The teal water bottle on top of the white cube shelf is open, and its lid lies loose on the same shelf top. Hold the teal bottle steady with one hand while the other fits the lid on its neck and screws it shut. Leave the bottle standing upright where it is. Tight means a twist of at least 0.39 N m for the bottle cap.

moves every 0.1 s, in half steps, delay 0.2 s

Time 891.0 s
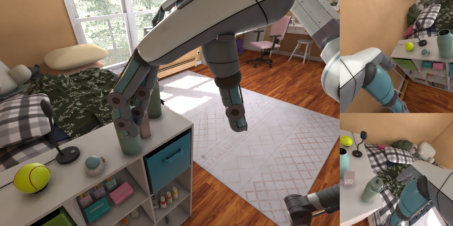C534 R502531458500600500400500509119t521486652i530630654m506630655e636495491 L503533295500600499600500491119t521514652i530370654m506370654e579536206

hold
R504500502500500502500t500503501i500497501m500496500
R510502502498502508500t500507501i500493501m500493500
R520508504496502518500t500510501i500490501m500490500
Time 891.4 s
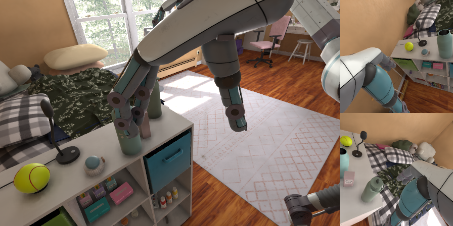C534 R502531458500600500400500509119t521487652i530630654m506630655e636495491 L503533295500600499600500491119t521514652i530370654m506370654e578536206

R530512504494500528500t500511500i500490500m500489500
R538520501489498536500t500510500i500490500m500489500
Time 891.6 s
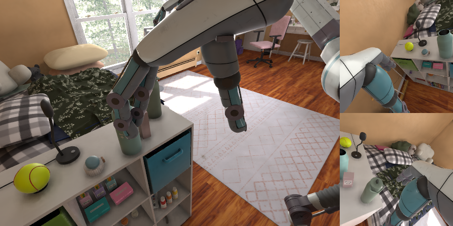C534 R504532458493600499401493510109t521493653i530622655m506623654e641498495 L503533295501600499600499491119t521514652i530370654m506370654e579536206

R542528493483496542500t500505501i500498500m500498500
R544534483479492544500t500517501i500490501m500494500 L500500502
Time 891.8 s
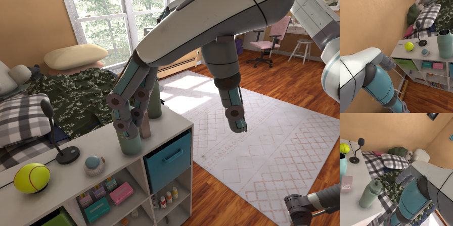C534 R507534458480598496402481510096t521500653i530616655m506616654e648506501 L503533295500600499600500491119t521514652i530370654m506370654e579536206

R542536479477488546500t500502500i500499500m500498500
R542538477475486544500t500504500i500498500
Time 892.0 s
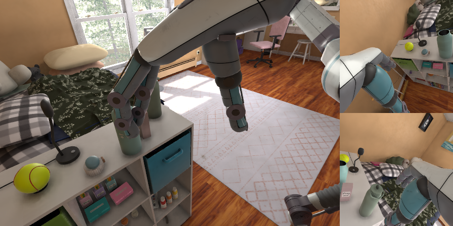C534 R510536457469594491405469510093t521502654i530615655m506615655e653512505 L504533295500600499600500491119t521514652i530370654m506370654e579536206

R544542481475486544500t501511500i500492500m500494500
R546546487475488542500t500496499i500501499m500499500
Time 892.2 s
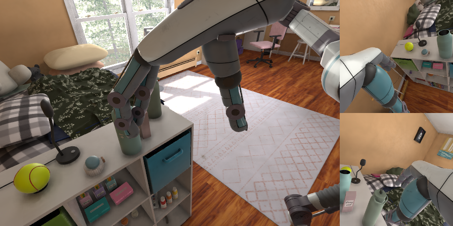C534 R514539454454587482411455509082t521509654i530611655m506612654e661527512 L503533295500600499600500491119t521514652i530370654m506370654e579536206

R546550491477490540500m500501500
R546556493479494538500e558676491
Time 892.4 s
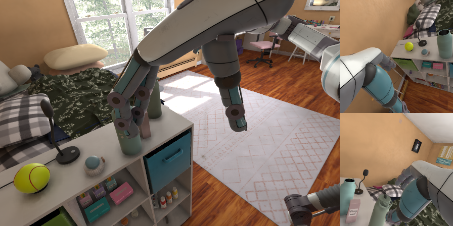C534 R518543452442576472419442509075t522513654i530607655m506610655e667546516 L503533295500600499600500491119t521514652i530370654m506370654e579536206

R546566489479496536500i500502500e562670477
R540570475481496534500
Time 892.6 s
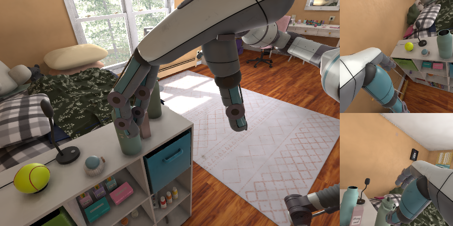C534 R523548450432565465428431512085t521506653i530611654m506611655e673566517 L503533295500600499600500491119t521514652i530370654m506370654e579536206

R525568452482496530500
R501552432482494522500e477636456
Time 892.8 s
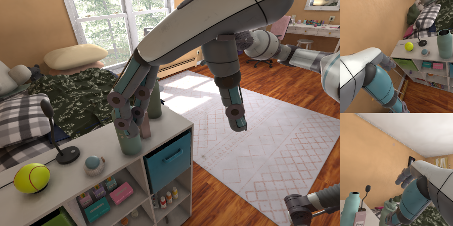C534 R528554449425553460438424517088t521504653i530612654m506612654e679584515 L503533295500600499600500491119t521514652i530370654m506370654e579536206

R477534422484494512500e446584471
R463516423488496506500e428544485
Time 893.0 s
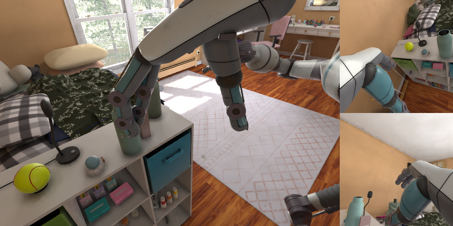C534 R530560443421542456446419521088t521504653i530612655m506612654e681603510 L504533295500600499600500491119t521514652i530370654m506370654e578536206

R457504431490498502500e420516495
R455498439492498500500e418502499
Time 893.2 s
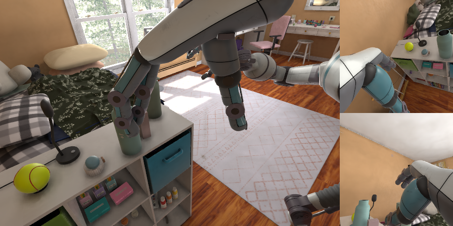C534 R527563434420536452448418524088t521504653i530612655m506612654e676613506 L503533295500600499600500491119t521514652i530370654m506370654e578536206

R451496447494500498500e414506493
R449494451496500494500e410512485
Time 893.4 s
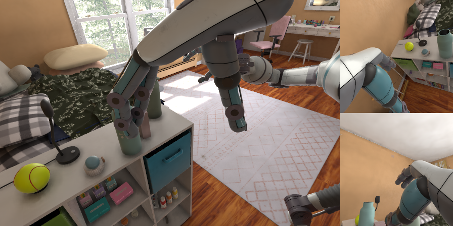C534 R522563426420534450449418527088t521504653i530612655m506612654e667616505 L503533295500600499600500491119t521514652i530370654m506370654e578536206

R447492453496500492500e408512481
R443492451496502492500e404510477
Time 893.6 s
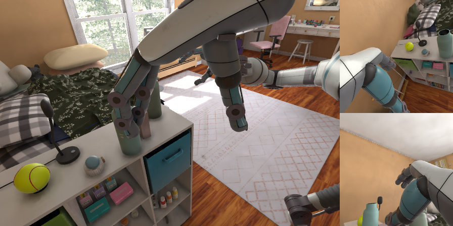C534 R517562420420533450448419529088t521504653i530612655m506612654e657616504 L504533295500600499600500491119t521514652i530370654m506370654e578536206

R437490449498502490500e396506470
R433488445500502488500e391502464
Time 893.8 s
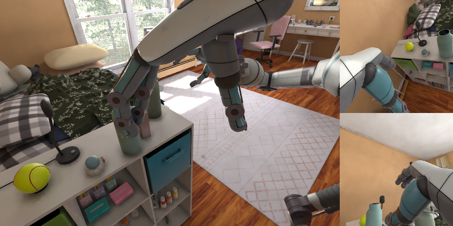C534 R510561413422535449445422530088t521504653i530612655m506612654e642618501 L503533295500600499600499491119t521514652i530370654m506370654e578536206

R425490441502504484500e381496456
R419490437502506482500e375490448
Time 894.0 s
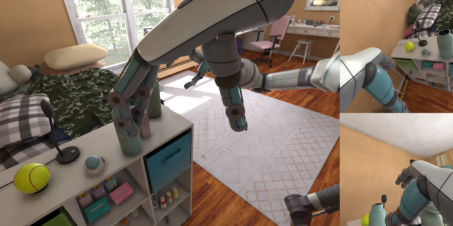C534 R505560409423537449443424530088t521504653i530612655m506612654e636619499 L503533295500600499600500491119t521514652i530370654m506370654e578536206

R413492433504506478500
R409494431506506476500
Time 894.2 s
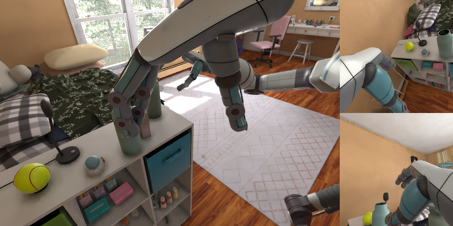C534 R497559402424542450439427531088t521504653i530612655m506612654e623619494 L503533295500600499600500491119t521514652i530370654m506370654e578536206

R407496429508508472500
R405500427510510468500e371450416
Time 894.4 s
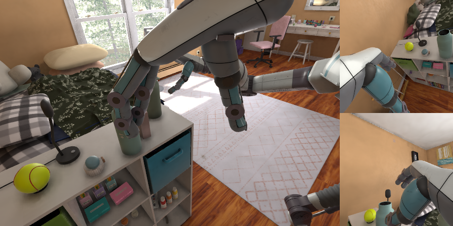C534 R487558394427549452434431531088t521504653i530612655m506612654e610617487 L503533295500600499600499491119t521514652i530370654m506370654e578536206

R405504427513512466500e377440410
R405510429513512464500e385436402
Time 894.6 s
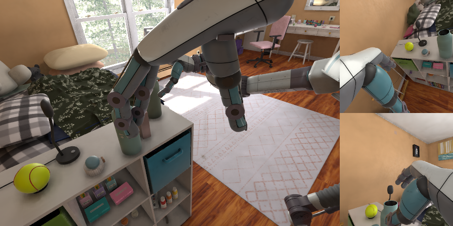C534 R478558386431557455428437531088t521504653i530612655m506612654e596613479 L503533295500600499600500491119t521514652i530370654m506370654e578536206

R407518431513514460500e394430394
R409524435513518458500e404428389
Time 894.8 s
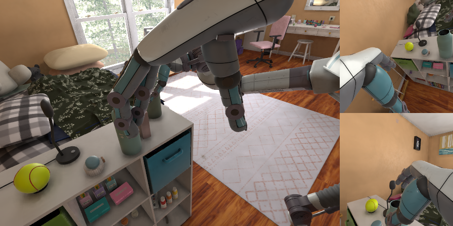C534 R468559378437567461422445531088t521504653i530612655m506612654e582607469 L503533295500600499600500491119t521514652i530370654m506370654e578536206

R413532441513520458500e416430385
R417542447513522458500e428434381
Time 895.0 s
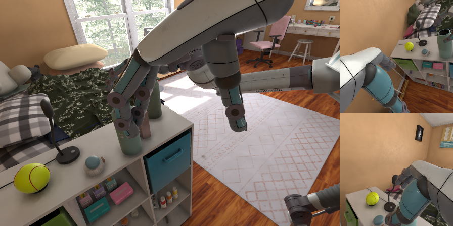C534 R458561370446577467417456533088t521504653i530612655m506612654e571600458 L503533295500600499600500491119t521514652i530370654m506370654e578536206

R423550455511522460500e442440385
R427560465511524462500e454446387
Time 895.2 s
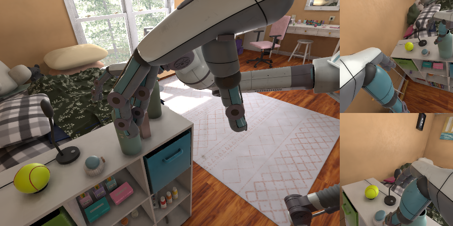C534 R448566362459588475413470539088t521504653i530612655m506612654e558589440 L503533295500600499600500491119t521514652i530370654m506370654e578536206

R432570475509524466500e464454393
R436578481506524468500
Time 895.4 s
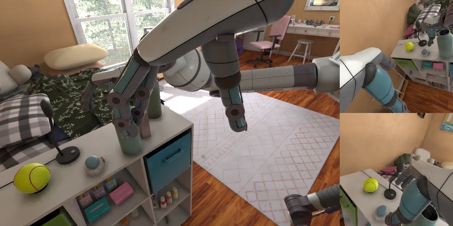C534 R442570359467592480412478543088t521504653i530612655m506612654e556585433 L503533295500600499600500491119t521514652i530370654m506370654e578536206

R442586491506524472500
R448594497508522476500
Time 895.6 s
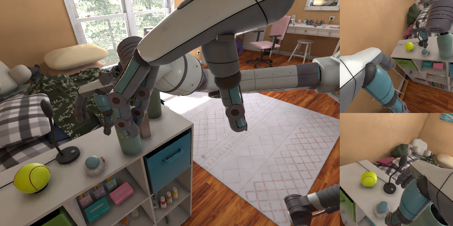C534 R435577356477596485414488550088t521504653i530612655m506612654e552580422 L503533295500600499600500491119t521514652i530370654m506370654e578536206

R454598501508520480500e491474414
R462600501510516482500e497462422
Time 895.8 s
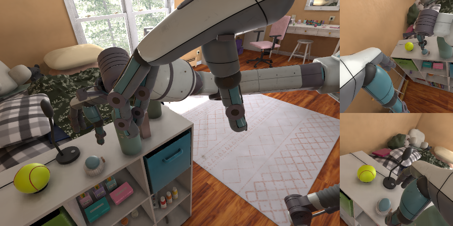C534 R430586355486598489418495557088t521504653i530612655m506612654e549576410 L503533295500600499600500491119t521514652i530370654m506370654e579536206

R472590504510510486500e499464432
R482574504508506490500e501474440
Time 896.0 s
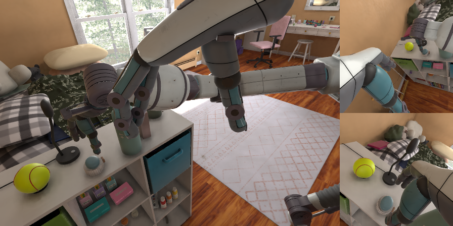C534 R425596355493600493422499562088t521504653i530612655m506612654e548573400 L503533295500600499600499491119t521514652i530370654m506370654e578536206

R492556504506504494500e501488458
R496536502504502496500e504494474
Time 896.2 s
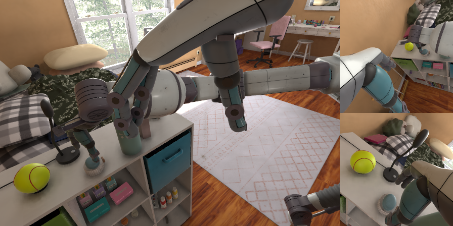C534 R422606355498600498424500565088t521504653i530612655m506612654e548566388 L503533295500600499600499491119t521514652i530370654m506370654e578536206

R498520504
R500508500
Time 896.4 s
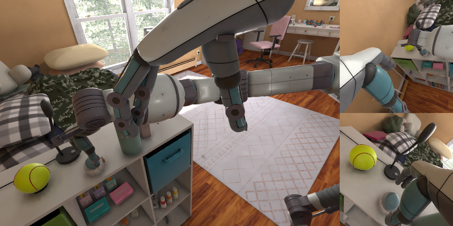C534 R422610355499600500424500565088t521504653i530612655m506612654e548566386 L503533295500600499600500491119t521514652i530370654m506370654e578536206

hold
hold
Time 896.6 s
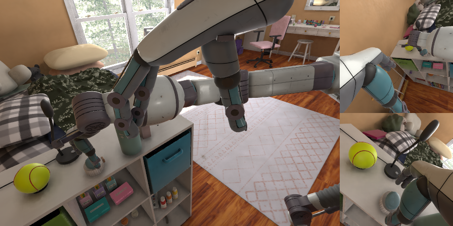C534 R422611355500600500424500565088t521504653i530612655m506612654e548565384 L503533295500600499600499491119t521514652i530370654m506370654e578536206

R498510504
R496520508
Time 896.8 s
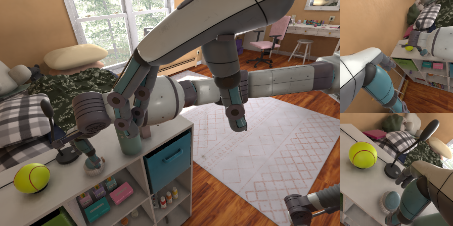C534 R422611355500600500424500565088t521504653i530612655m506612654e548566385 L503533295500600499600500491119t521514652i530370654m506370654e578536206

R496532512e500506510
R498540512e498506514
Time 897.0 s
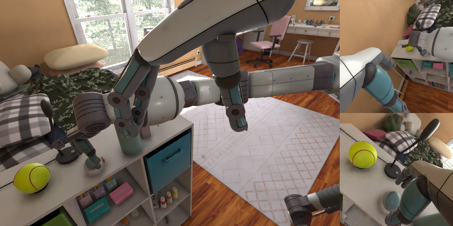C534 R422612356500600500424500565088t521504653i530612655m506612654e548566385 L504533295500600499600500491119t521514652i530370654m506370654e578536206

R498542508e500508508
R500540502t500504500i500498500m500498500
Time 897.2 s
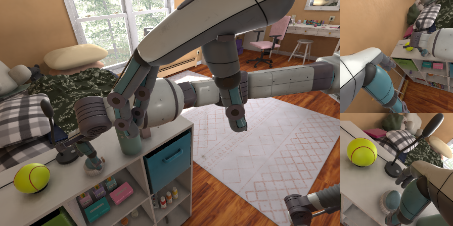C534 R421616357500600500424500565088t521504653i530612655m506612654e548567385 L503533295500600499600500491119t521514652i530370654m506370654e578536206

R500530500t500507500i500495500m500495500
R500520500t500510500i500492500m500491500
